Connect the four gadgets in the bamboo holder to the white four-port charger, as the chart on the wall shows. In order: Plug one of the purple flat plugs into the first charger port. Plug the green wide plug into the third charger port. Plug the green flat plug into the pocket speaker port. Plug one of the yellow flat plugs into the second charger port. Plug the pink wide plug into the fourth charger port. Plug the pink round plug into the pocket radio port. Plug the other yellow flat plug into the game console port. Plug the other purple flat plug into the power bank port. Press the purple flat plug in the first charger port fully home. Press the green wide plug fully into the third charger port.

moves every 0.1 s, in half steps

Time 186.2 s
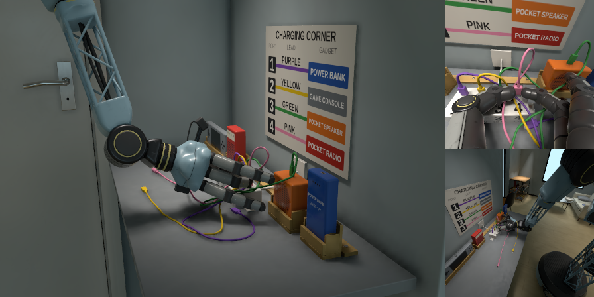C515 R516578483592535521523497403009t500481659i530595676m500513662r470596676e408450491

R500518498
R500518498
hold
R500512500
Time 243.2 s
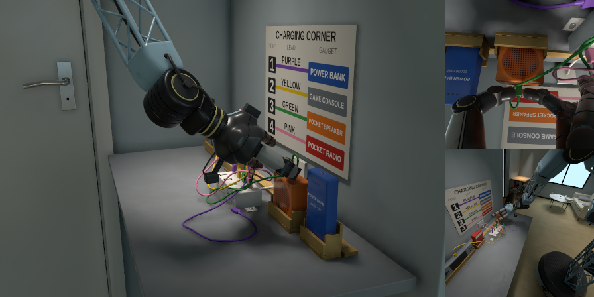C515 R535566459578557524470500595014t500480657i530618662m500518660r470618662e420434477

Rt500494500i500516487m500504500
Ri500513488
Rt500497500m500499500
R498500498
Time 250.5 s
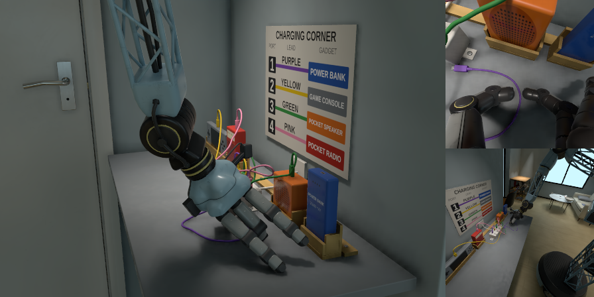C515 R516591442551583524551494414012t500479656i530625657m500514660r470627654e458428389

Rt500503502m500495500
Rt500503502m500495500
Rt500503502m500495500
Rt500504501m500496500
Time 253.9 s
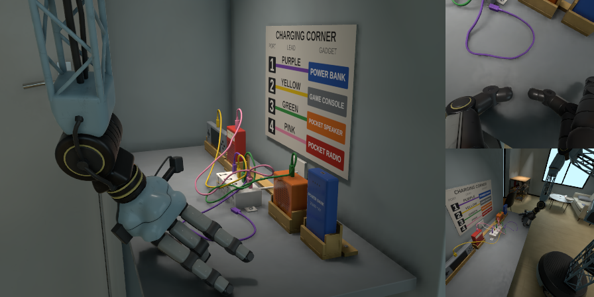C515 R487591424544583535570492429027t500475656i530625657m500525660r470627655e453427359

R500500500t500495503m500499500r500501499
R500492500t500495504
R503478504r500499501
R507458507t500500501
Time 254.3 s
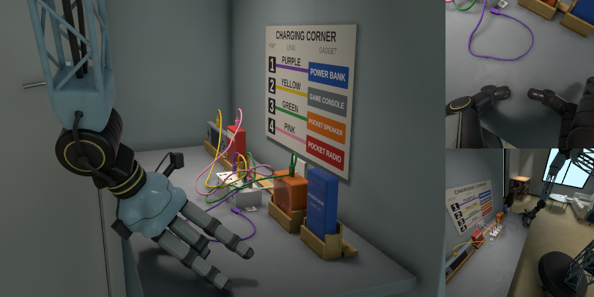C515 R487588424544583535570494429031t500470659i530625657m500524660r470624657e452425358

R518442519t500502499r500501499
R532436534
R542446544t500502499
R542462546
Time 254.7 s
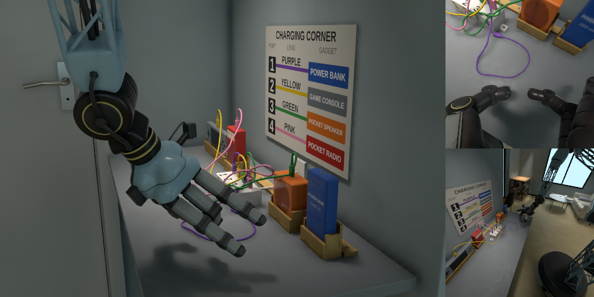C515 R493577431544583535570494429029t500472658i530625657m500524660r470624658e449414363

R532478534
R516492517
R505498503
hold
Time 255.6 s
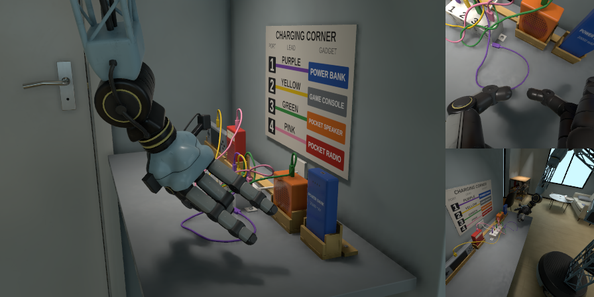C515 R498576437543584533567495426025t500474658i530625657m500522660r470623658e449412374

R539516551492532510500t500504499m500495500e507498621
R542516557493534507500t500504499m500495500e505506624
R546518564493534507500m500495500e503514624
R550522563492530502500t500503500m500495500
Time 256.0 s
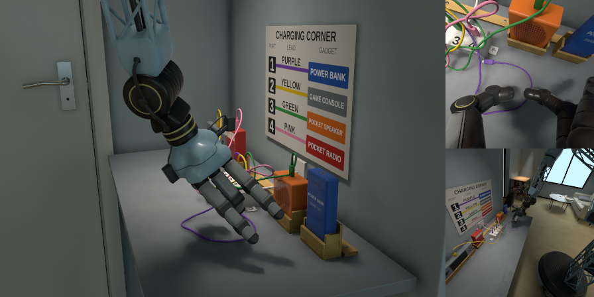C515 R507580447543588520549496413015t500479658i530625657m500517660r470623659e451413396

R551528559491524498500t500503500m500495500
R544530544493514495500t500504500m500495500
R539526529t500504500m500495500
R525518511t500505500m500495500
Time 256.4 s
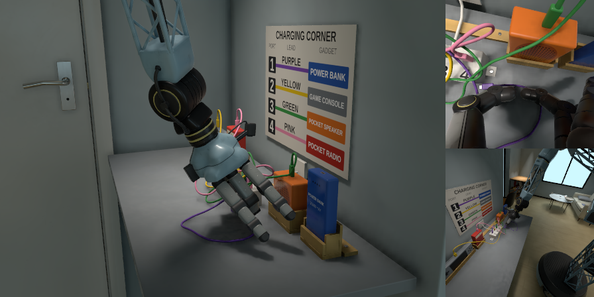C515 R516585456546588512539492408006t500482658i530625657m500511660r470623659e451419415

R509508504498500498500t500505500m500496500
R500500502t500505500m500497500
Rt500505500
Rt500505500
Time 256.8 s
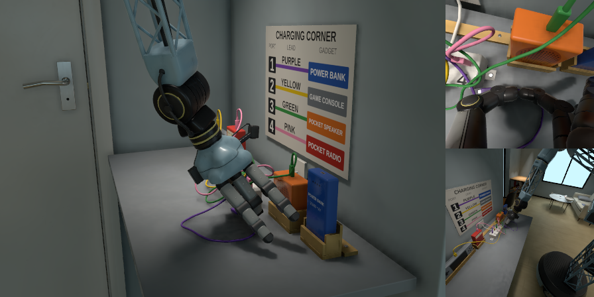C515 R517586457547588511539491408000t500487658i530625657m500508660r470623659e451420418

Rt500501499m500498499
Rt500501498i500497503m500496498r500499501
R500502500t500501498i500495504r500497503
R502514500i500494505r500496503
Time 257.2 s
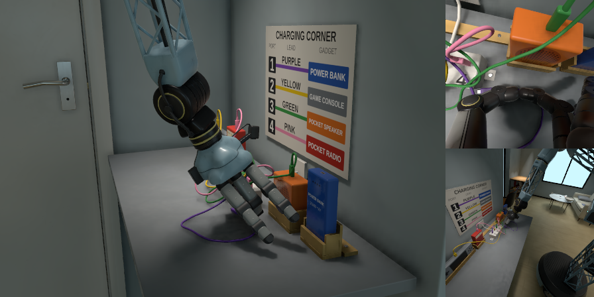C515 R517587457547588511539491408000t500487658i530621660m500507660r470621660e451420418

R504524501i500495504r500496503
R502526500i500493505r500497502
R502520500r500494504
R500514500t500503498i500494504m500494497
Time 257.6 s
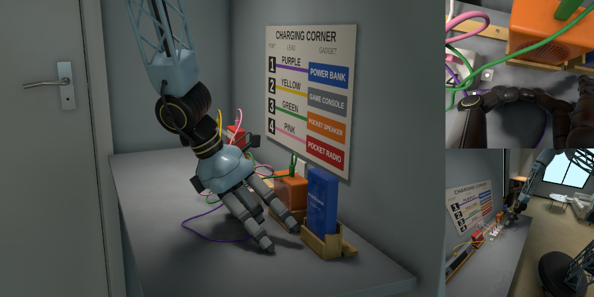C515 R518591457547588511539491408000t500487658i530614665m500507660r470617663e453424417

R500510500t500505497i500493505m500491495r500492506
R498510500t500506497i500492505m500490495
Ri500492505m500491495r500492506
R500508498502500502500i500492505
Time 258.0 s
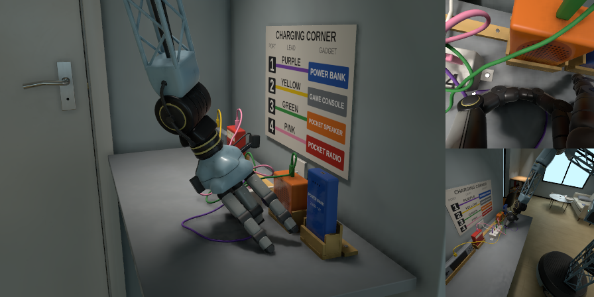C515 R518591457547588510539490408000t500488657i530606670m500506659r470617664e452425419

Ri500492505
Ri500492504
hold
Rr500492506
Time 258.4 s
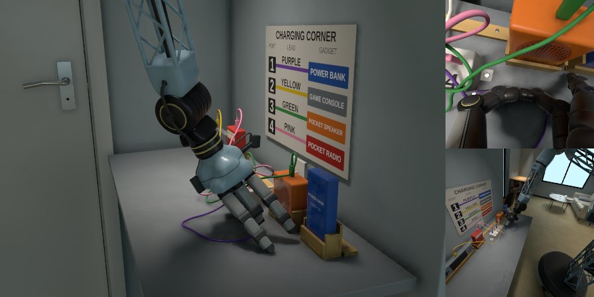C515 R518591457547588510539490408000t500488657i530597675m500506659r470616664e452425419

R493508493i500497501
R487506484502504502500
R478506474502506502500r500492506
R473506467504508501500r500492505
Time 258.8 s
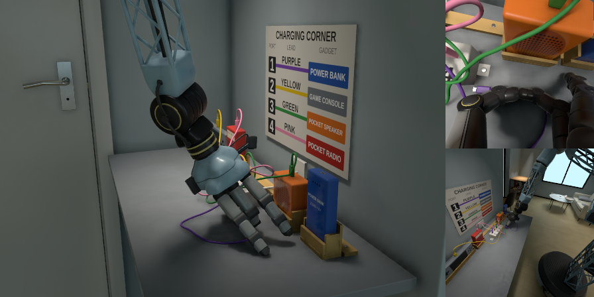C515 R515591454547588508537489408000t500488657i530595676m500506660r470614666e452424418

R470506461504508501500r500493505
R470506461504510501500r500494504
R470508463506510501500r500493505
R472506463506510501500r500494504
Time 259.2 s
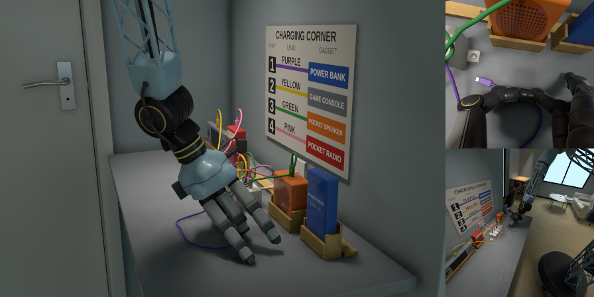C515 R510591447548587505532488406000t500488657i530595676m500506660r470613667e453422412

R472506461507510503500
R470506463505510503500r500495503
R468508464507510503500
R468510462507510503500
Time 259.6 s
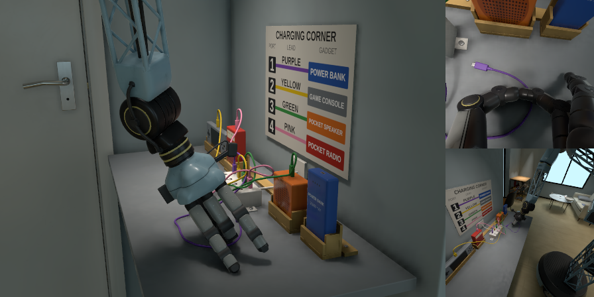C515 R504591439548588502527488404000t500488657i530595676m500506660r470609669e453421407

R470508461507512503500
R470510463506510501500t500503499i500494503m500495497r500496503
R471510467508510500500t500501500i500499500m500499499r500499501
R475510466508510500500t500500499i500507497r500503498
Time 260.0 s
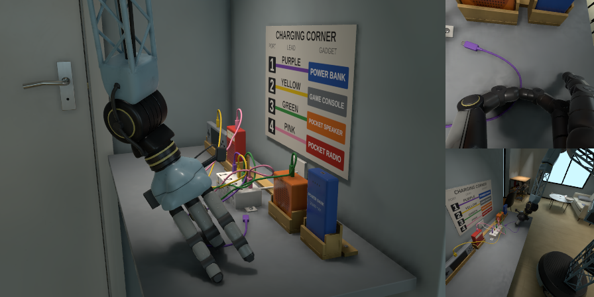C515 R499591433548588499521487403000t500488658i530592677m500507660r470610669e454420402

R483508477t500500499i500513494r500504497
Rt500502498i500514493m500495497r500504497
R495500497t500505498i500506497m500492495r500502499
R498492500t500506498i500499500m500491495r500497502
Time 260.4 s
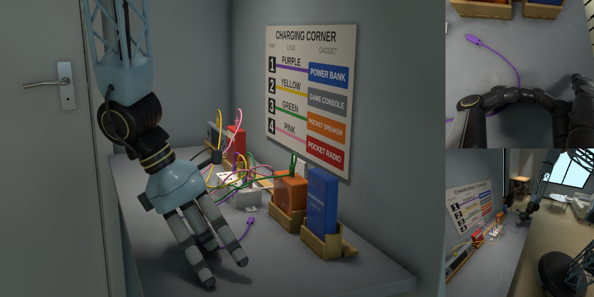C515 R498591431548588500519489403000t500488657i530606671m500506659r470614666e454420399

R501478504t500503498i500500499m500495496r500498501
R506464507t500496500i500510494m500504499r500506495
R511450514t500490501i500516489m500513501r500510492
R517442523t500488501i500515490m500515501r500512491
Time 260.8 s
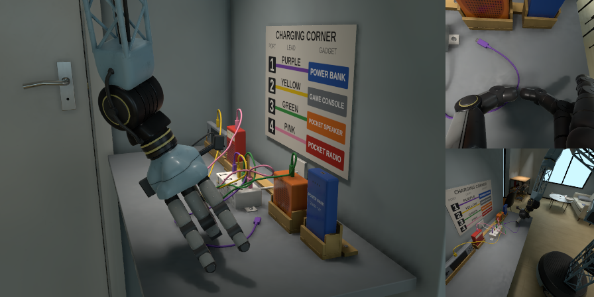C515 R499583433548588501519491402006t500483657i530615665m500513659r470619662e451414398

R527448533t500491501i500512490r500508493
R533462542
R526480536m500502500
R514490520r500504497
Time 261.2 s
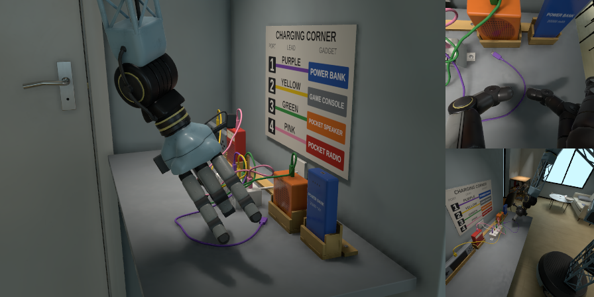C515 R504576440548588501519491402022t500476658i530624657m500522660r470621660e447408406

hold
Rr500503497
hold
hold
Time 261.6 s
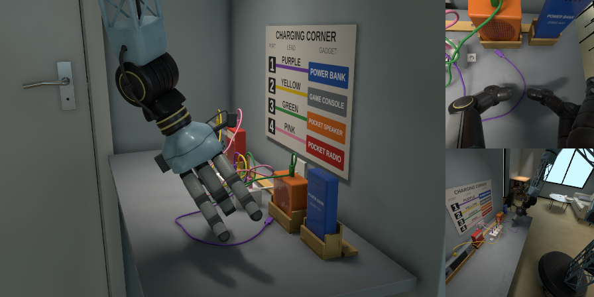C515 R504576440548588501519491402022t500476658i530625656m500521660r470625657e447408407

hold
R515502505502502500500t500498500m500503500
R531506514504504497500t500494500m500506500
R551510520507508494500t500491500m500509500
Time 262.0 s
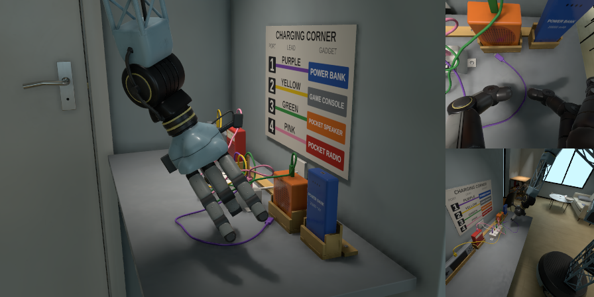C515 R508577441549587501517492402028t500473658i530625656m500525660r470625657e447409407

R560514524512512489500t500488501m500511500
R566518523511506485500t500489503m500510503
R562524522505498485500
R551524520499494486500
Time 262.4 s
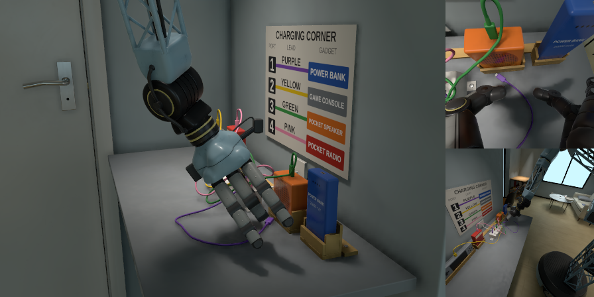C515 R521581446556583504514496401050t500462660i530625656m500536663r470625657e452418405

R536520515498494490500
R520510506499496494500
R506504501
hold
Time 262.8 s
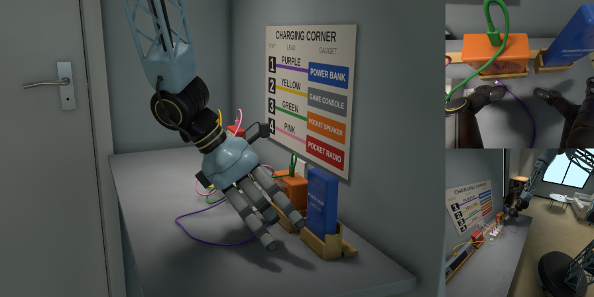C515 R525583447558581505516494401052t500461661i530625656m500536663r470625657e454422406

hold
hold
R499500496t500499502m500502502
R498502492t500496507m500505507
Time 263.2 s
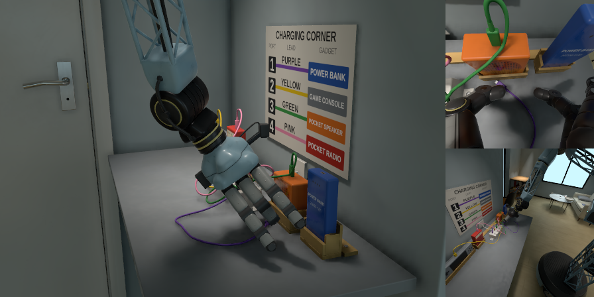C515 R525583447559581505516494401053t500461662i530625656m500537664r470625657e454423405

R500504490t500492512m500507512
R500504490t500492511m500507511
R498502492
R498502492500498500500t500498503
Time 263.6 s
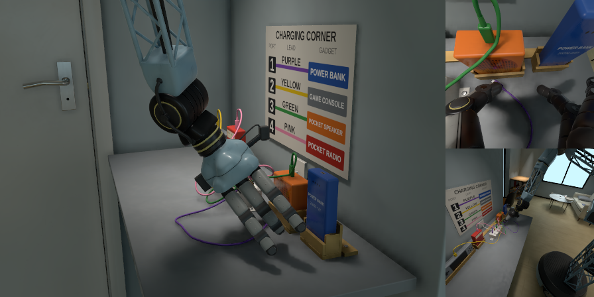C515 R525584445559581505516494401071t500451674i530625656m500545676r470625657e455423403

hold
hold
hold
hold
hold
